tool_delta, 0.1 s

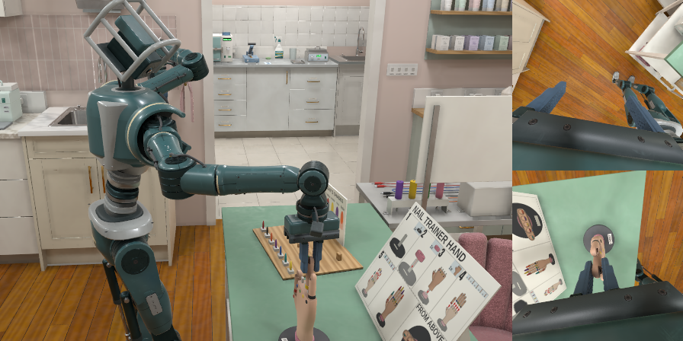R 126 572 982, 1 100 1, -97 1 -23, 16. L -399 425 2099, 0 100 0, 49 0 -87, 110. Base. Camera 801, 0 33 94, 100 -1 0

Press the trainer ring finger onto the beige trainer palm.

R501500508500500500484 L500501500500500500500 B500500500
